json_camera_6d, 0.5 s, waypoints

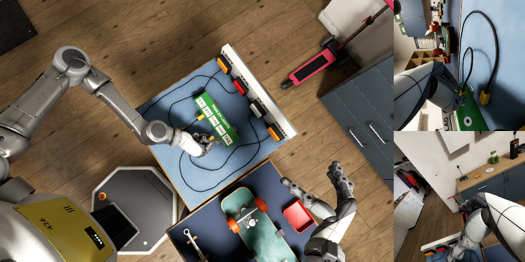R 253 96 549, -27 -70 66, 96 -18 20, 104, tips 9 -10 133, 25 112 135, 7 113 135, -11 113 131. L 48 31 963, 66 -35 67, -57 -81 13, 0, tips 17 -40 132, 18 -64 134, 7 -49 68, -11 -46 60. Camera 1004, -1 -16 -99
{"right": {"position": [0.253, 0.096, 0.549], "rotation": [0.020, -0.687, -0.726, 0.963, -0.182, 0.199], "gripper": 0.104, "thumb": [0.009, -0.010, 0.133], "index": [0.025, 0.112, 0.135], "middle": [0.007, 0.113, 0.135], "ring": [-0.011, 0.113, 0.131]}, "left": {"position": [0.048, 0.031, 0.963], "rotation": [-0.500, 0.467, 0.729, -0.565, -0.814, 0.134], "gripper": 0.000, "thumb": [0.017, -0.040, 0.132], "index": [0.018, -0.064, 0.134], "middle": [0.007, -0.049, 0.068], "ring": [-0.011, -0.046, 0.060]}}

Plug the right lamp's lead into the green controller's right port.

{"right": {"position": [0.252, 0.095, 0.549], "rotation": [0.019, -0.687, -0.726, 0.963, -0.183, 0.198], "gripper": 0.104, "thumb": [0.009, -0.010, 0.133], "index": [0.025, 0.112, 0.135], "middle": [0.007, 0.113, 0.135], "ring": [-0.011, 0.113, 0.131]}, "left": {"position": [0.048, 0.027, 0.964], "rotation": [-0.505, 0.462, 0.729, -0.557, -0.820, 0.134], "gripper": 0.000, "thumb": [0.020, -0.071, 0.117], "index": [0.023, -0.033, 0.118], "middle": [0.007, -0.048, 0.068], "ring": [-0.011, -0.046, 0.060]}}
